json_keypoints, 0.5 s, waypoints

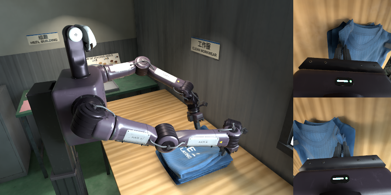R 685 -129 94, 5 29 -96, 18 -94 -27, 6. L 652 83 95, 13 -27 -95, 12 -95 28, 6. Base. Camera 158 -858 842, 18 88 -44, 97 -23 -6
{"right": {"points": [679.0, -163.4, 208.9, 682.3, -116.7, 97.7, 686.9, -141.2, 90.6]}, "left": {"points": [636.4, 115.0, 209.2, 654.0, 70.4, 98.4, 650.9, 95.4, 91.0]}, "base": [0.0, 0.0, 0.000]}

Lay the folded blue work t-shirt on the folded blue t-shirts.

{"right": {"points": [691.3, -161.6, 195.8, 687.2, -117.4, 83.7, 691.0, -140.0, 77.2]}, "left": {"points": [647.5, 117.1, 196.0, 657.8, 72.5, 84.5, 654.5, 94.8, 77.7]}, "base": [0.2, 0.0, 0.000]}
